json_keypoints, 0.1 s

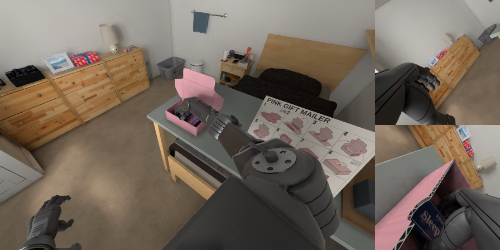R 642 -480 817, 4 -23 -97, 98 17 0, 50, tips 13 4 104, 18 67 105, 3 67 105, -11 67 102, -23 64 92. L 442 149 947, 45 -12 -88, -85 23 -47, 55, tips 13 -6 105, 18 -73 105, 4 -73 105, -10 -74 102, -23 -75 92. Base. Head -42 46. Camera 112 -54 1445, 51 -46 -72, -67 -74 0
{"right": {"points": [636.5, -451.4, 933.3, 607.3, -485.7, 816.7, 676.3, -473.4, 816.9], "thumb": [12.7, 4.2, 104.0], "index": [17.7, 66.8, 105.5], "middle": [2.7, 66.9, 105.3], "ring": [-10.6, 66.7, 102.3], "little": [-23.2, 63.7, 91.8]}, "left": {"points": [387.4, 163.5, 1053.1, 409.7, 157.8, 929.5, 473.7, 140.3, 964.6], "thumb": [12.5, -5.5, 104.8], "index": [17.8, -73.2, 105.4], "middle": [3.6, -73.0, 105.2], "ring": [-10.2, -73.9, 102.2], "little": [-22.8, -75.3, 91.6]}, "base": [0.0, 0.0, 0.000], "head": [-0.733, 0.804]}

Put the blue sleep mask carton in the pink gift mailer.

{"right": {"points": [636.9, -451.4, 932.6, 614.8, -484.5, 816.1, 669.0, -474.9, 816.1], "thumb": [12.7, 10.2, 105.0], "index": [17.7, 63.7, 105.5], "middle": [2.7, 64.9, 105.3], "ring": [-10.6, 65.7, 102.3], "little": [-23.2, 63.6, 91.8]}, "left": {"points": [387.7, 163.3, 1053.0, 410.1, 157.7, 929.5, 473.9, 140.2, 964.5], "index": [17.7, -73.1, 105.4], "middle": [3.5, -73.5, 105.2], "ring": [-10.2, -74.1, 102.2], "little": [-22.9, -75.7, 91.5]}, "base": [-0.1, -0.1, 0.000], "head": [-0.735, 0.804]}
